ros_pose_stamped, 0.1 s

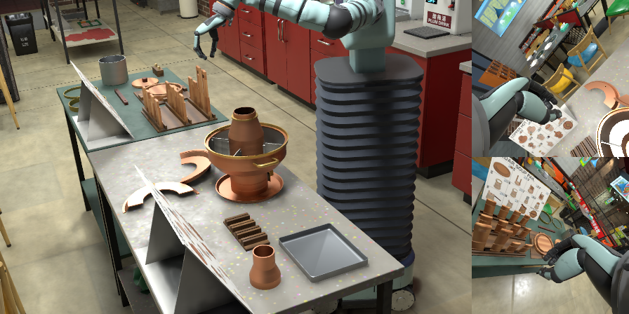R 502 -414 1123, -1 0 -100, 96 -29 -1, 14, tips 12 26 104, 18 53 106, 4 53 105. L 522 481 1242, 0 0 -100, -93 -37 0, 11, tips 13 -28 105, 18 -51 105, 3 -51 105. Base. Camera 391 2080 1687, 4 -90 -44, -100 -1 -7
right_pose: {position: {x: 0.5022, y: -0.4144, z: 1.1228}, orientation: {x: -0.803, y: -0.596, z: 0.002, w: 0.002}}
right_gripper: {position: 0.0136}
right_thumb: {thumb_x: 0.0124, thumb_y: 0.0263, thumb_z: 0.1043}
right_index: {index_x: 0.0179, index_y: 0.0525, index_z: 0.1056}
right_middle: {middle_x: 0.0036, middle_y: 0.0525, middle_z: 0.1055}
left_pose: {position: {x: 0.5223, y: 0.4812, z: 1.2420}, orientation: {x: -0.827, y: 0.562, z: 0.002, w: 0.001}}
left_gripper: {position: 0.0108}
left_thumb: {thumb_x: 0.0128, thumb_y: -0.0278, thumb_z: 0.1046}
left_index: {index_x: 0.0177, index_y: -0.0510, index_z: 0.1053}
left_middle: {middle_x: 0.0034, middle_y: -0.0514, middle_z: 0.1052}
base: {forward: 0.0000, left: 0.0000, turn_left: 0.000}

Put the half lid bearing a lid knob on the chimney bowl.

right_pose: {position: {x: 0.5027, y: -0.4140, z: 1.1228}, orientation: {x: -0.803, y: -0.596, z: 0.003, w: 0.002}}
right_gripper: {position: 0.0143}
right_thumb: {thumb_x: 0.0125, thumb_y: 0.0269, thumb_z: 0.1043}
right_index: {index_x: 0.0180, index_y: 0.0529, index_z: 0.1054}
left_pose: {position: {x: 0.5230, y: 0.4817, z: 1.2416}, orientation: {x: -0.827, y: 0.562, z: 0.002, w: 0.000}}
left_gripper: {position: 0.0112}
left_thumb: {thumb_x: 0.0131, thumb_y: -0.0270, thumb_z: 0.1047}
left_index: {index_x: 0.0177, index_y: -0.0512, index_z: 0.1053}
left_middle: {middle_x: 0.0035, middle_y: -0.0508, middle_z: 0.1048}
base: {forward: 0.0389, left: -0.0414, turn_left: 0.090}
